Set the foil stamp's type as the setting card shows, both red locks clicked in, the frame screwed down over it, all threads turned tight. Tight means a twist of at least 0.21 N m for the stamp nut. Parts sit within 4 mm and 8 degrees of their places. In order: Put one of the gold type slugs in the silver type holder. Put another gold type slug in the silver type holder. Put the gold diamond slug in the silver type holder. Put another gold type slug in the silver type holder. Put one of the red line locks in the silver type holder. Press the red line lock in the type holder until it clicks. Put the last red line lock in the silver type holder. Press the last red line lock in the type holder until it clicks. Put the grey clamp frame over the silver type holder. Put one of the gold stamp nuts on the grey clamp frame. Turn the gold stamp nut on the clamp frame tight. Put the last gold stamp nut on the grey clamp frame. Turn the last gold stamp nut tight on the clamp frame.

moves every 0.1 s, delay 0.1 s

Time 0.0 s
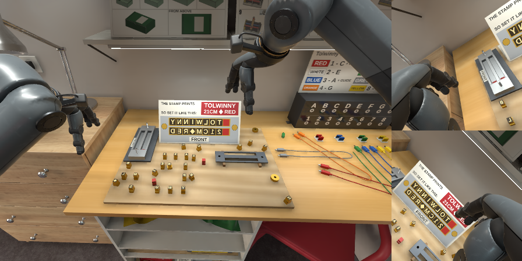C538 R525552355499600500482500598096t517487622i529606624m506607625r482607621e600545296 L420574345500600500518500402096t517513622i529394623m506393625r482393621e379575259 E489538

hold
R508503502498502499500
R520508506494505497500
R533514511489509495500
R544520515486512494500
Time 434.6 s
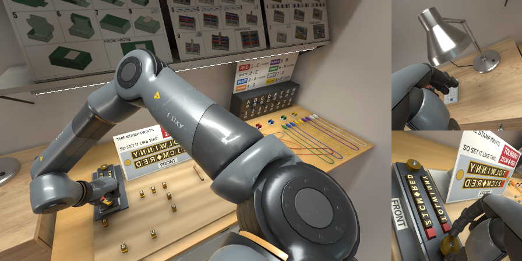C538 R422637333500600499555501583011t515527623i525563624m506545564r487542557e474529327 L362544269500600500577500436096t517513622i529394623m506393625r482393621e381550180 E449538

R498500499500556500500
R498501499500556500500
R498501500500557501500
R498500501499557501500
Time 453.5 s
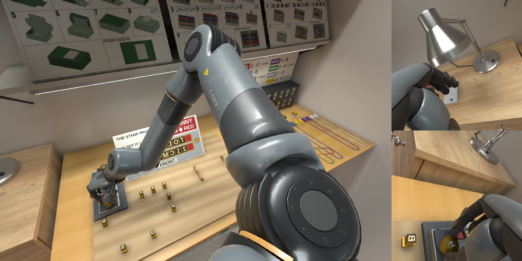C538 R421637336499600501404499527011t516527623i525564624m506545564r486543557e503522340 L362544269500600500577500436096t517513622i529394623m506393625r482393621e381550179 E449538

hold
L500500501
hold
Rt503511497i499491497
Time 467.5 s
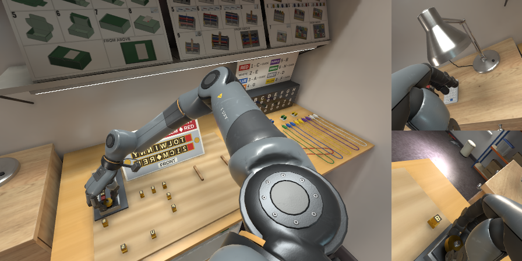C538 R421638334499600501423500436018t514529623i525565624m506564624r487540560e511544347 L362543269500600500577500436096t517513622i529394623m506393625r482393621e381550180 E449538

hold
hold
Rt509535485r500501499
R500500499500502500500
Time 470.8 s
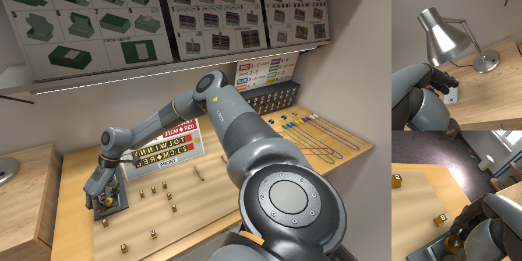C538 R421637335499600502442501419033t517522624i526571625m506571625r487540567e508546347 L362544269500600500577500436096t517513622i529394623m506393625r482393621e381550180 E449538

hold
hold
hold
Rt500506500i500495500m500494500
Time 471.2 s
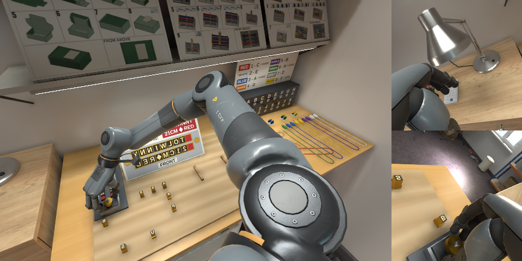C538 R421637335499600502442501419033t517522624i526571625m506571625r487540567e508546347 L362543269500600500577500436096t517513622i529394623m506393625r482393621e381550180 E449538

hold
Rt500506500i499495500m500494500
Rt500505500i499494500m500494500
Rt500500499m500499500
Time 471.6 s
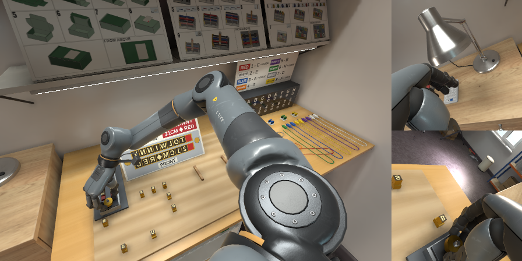C538 R421637335499600502442501419023t517527624i525566625m506566625r487540567e508546347 L362543269500600500577500436096t517513622i529394623m506393625r482393621e381550180 E449538

Rt501507498i500496499m500496498
Rt502521493i499491496m500490495r500500498
Rt503527491i499488496m500487495r500500497
R500500500500504500500m500488495
R500500499499513500500r500500497
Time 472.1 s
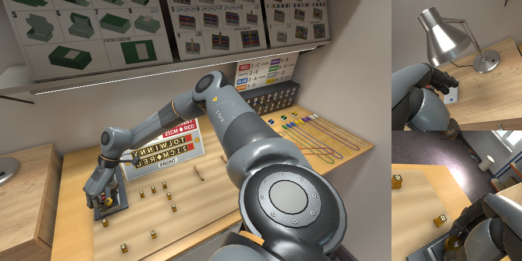C538 R421637334499600502441501419019t517529623i525565624m506565625r487540564e508546347 L362544269500600500577500436096t517513622i529394623m506393625r482393621e381550180 E449538

R500500499499519500500r500500497
R499500500500522501500e511489501
R499500500500518501500t505526490m500486494r500500497
R499500501500509500500t506530489i499488496m500484493
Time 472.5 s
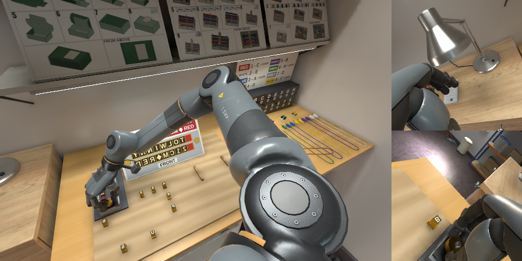C538 R421638334499600501421500438019t514529623i525563624m506566625r487540561e512543347 L362544269500600500577500436096t517513622i529394623m506393625r482393621e381550180 E449538

R499500501t508533487i499487495m500482492r500501497
Rt508534485i499486494m500481491
Rr500501498
R499500501500505500500i499487495r500501499
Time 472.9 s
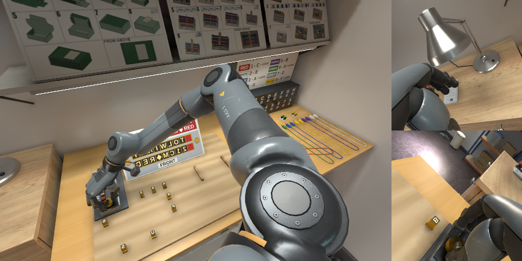C538 R421638334499600501419500442018t514529623i525562624m506566625r487541558e513542347 L362544269500600500577500436096t517513622i529394623m506393625r482393621e381550180 E449538

R499500501500513500500
R499500501500515500500
Rt509534485r500501499
hold
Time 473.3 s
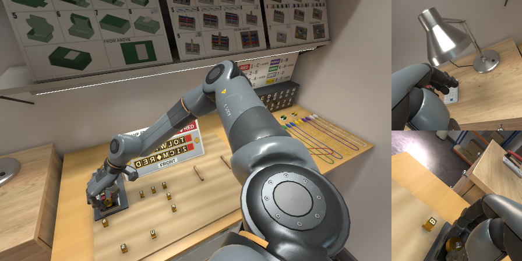C538 R421638334499600501411500455018t513530623i525562624m506566625r487542557e514540347 L362544269500600500577500436096t517513622i529394623m506393625r482393621e381550180 E449538

hold
R499500502500509500500t511534485
R499500502500515500500
R499500502501511500500
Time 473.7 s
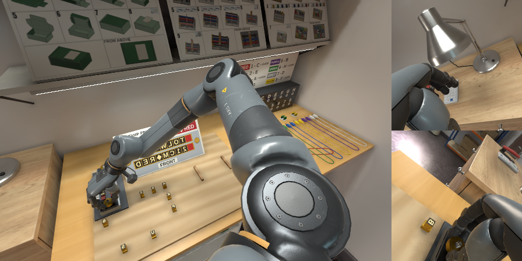C538 R421638334499600501407500462018t514530623i525562624m506566625r486543556e514539347 L362544269500600500577500436096t517513622i529394623m506393625r482393621e381550180 E449538

hold
hold
Rt508526491i499490497m500485494
R499500502500501500500t503509498i500496499m500495498
Rt500499500i500501500m500501500
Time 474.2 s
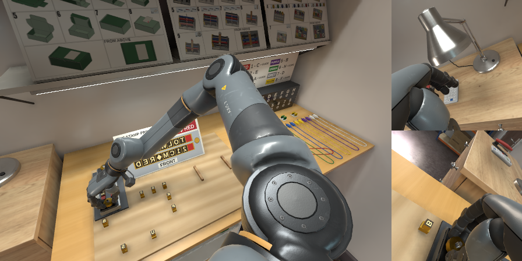C538 R421638334499600501405500467018t514529623i525562624m506566625r486543556e514537347 L362544269500600500577500436096t517513622i529394623m506393625r482393621e381550180 E449538

R499500502t500499500i500501500
Rt500499500i500502500m500502500
Rt500499500i500502500m500502500
Rt501494500i500505500m500505500r500499502
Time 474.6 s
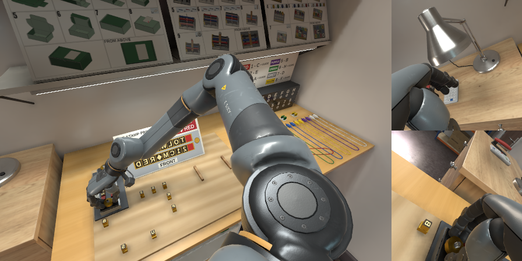C538 R421638334499600501405500468024t514526623i525566624m506568625r486543556e514537347 L362544269500600500577500436096t517513622i529394623m506393625r482393621e381550180 E449538

Rt502494500i501506500m500503500r500499505
Rt502496500i501506500r500499505
Ri500502500r500499505
Rt501501500r500499505
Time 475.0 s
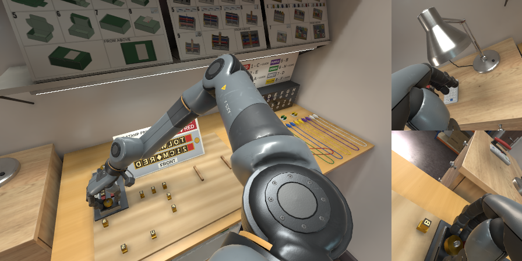C538 R421638334499600502405500468034t516521623i526572624m506571625r487541561e514537347 L362544269500600500577500436096t517513622i529394623m506393625r482393621e381550180 E449538

Rr500499505
hold
hold
R500499500500483500500
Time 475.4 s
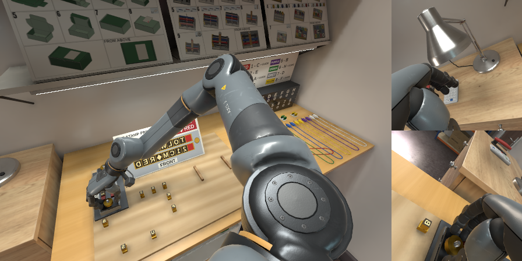C538 R421638334499600502405500468033t516522623i526572624m506571625r487540566e514537347 L362544269500600500577500436096t517513622i529394623m506393625r482393621e381550180 E449538

R500499501500465500500
R501500502500459499500
R500500501500461499500
R499500500500476500500
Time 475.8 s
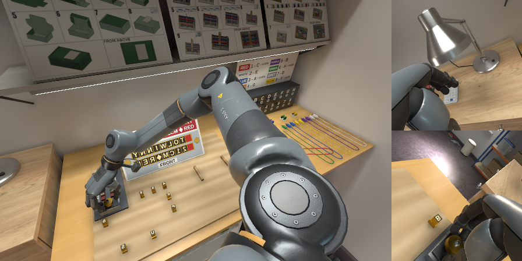C538 R421638334500600502431501428033t517522623i526572624m506571625r487540567e511543347 L362544269500600500577500436096t517513622i529394623m506393625r482393621e381550179 E449538

R500500500500492500500
hold
hold
hold
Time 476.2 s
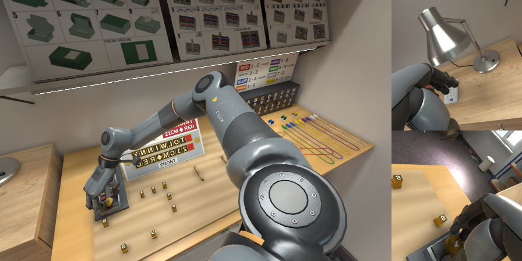C538 R421638335499600502442501419033t517522623i526572624m506571625r487540567e508546347 L362544269500600500577500436096t517513622i529394623m506393625r482393621e381550180 E449538

hold
Rt500505500i500496500m500495500
hold
Ri500496500m500494500
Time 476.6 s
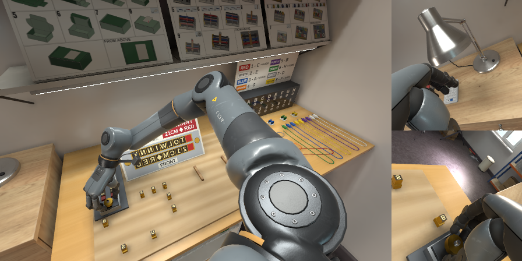C538 R421638335499600502442501419029t517524623i526570624m506569625r487540567e508546347 L362544269500600500577500436096t517513622i529394623m506393625r482393621e381550180 E449538

Rt500504500i500496500m500494500
R500500500t500504500i500496500m500499499
Rt500499500i500501500m500498499
Rt501512497i500495499m500493497r500500499
Rt503525491i499489496m500487495r500500497
Rt504530488i499485495m500484493
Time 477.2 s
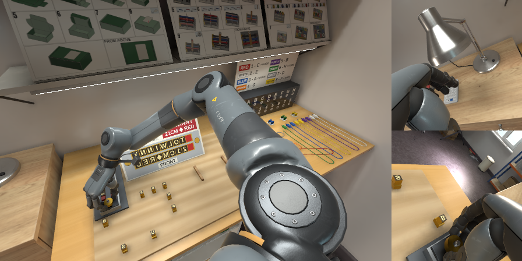C538 R421638335499600502442501419021t516528623i525566624m506565625r487540566e508546347 L362544269500600500577500436096t517513622i529394623m506393625r482393621e381550180 E449538

Rr500500497
Rt505532487i499483495m500482493r500500497
Rt505532486i499483494m500482492r500500497
Rr500500497
Rr500500497
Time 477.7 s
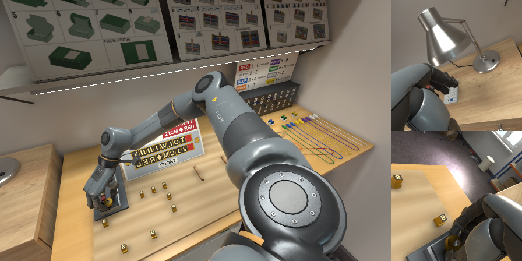C538 R421638335499600501442501419019t516530623i525566624m506564625r487540562e508546347 L362544269500600500577500436096t517513622i529394623m506393625r482393621e381550180 E449538

hold
Rt506532486r500501498
hold
R501499499
Rr500501499
hold
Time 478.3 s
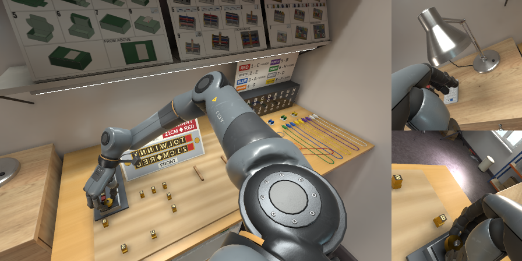C538 R421638335499600502442501419018t515530623i525565624m506564624r487541558e508546347 L362544269500600500577500436096t517513622i529394623m506393625r482393621e381550180 E449538

hold
R501499499500510500500
R500500498499519500500
R500500498499515501500
Rt510533486i499485495r500501499
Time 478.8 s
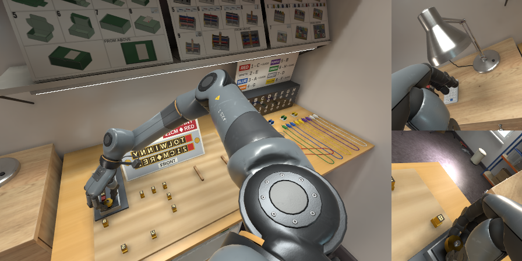C538 R421638334499600501431500427018t513529623i525564624m506564624r487542557e510545347 L362544269500600500577500436096t517513622i529394623m506393625r482393621e381550180 E449538

hold
hold
R500499499500511500500t512534486
R500499499500519500500 L500500499
